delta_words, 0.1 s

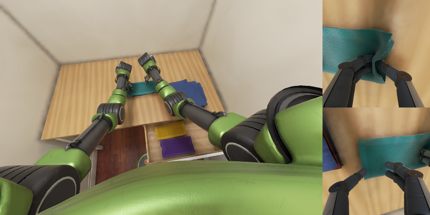R -75 750 587, -22 98 3, -96 -21 -20, 40, tips 0 -29 146, 12 28 147, -12 28 147. L -268 796 551, 15 99 6, -97 16 -17, 3, tips 0 8 146, 12 -13 146, -12 -11 147. Base. Head -12 64. Camera 1642, 0 90 44, 100 0 0

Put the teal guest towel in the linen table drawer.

R left 3 down 14 near 1 tipnear 1 cw 1 tipright 2 open 1t500500500i500500500m500500500 L left 12 up 1 near 3 tipaway 0 close 3t500486494i500509497m500511496 B500500500
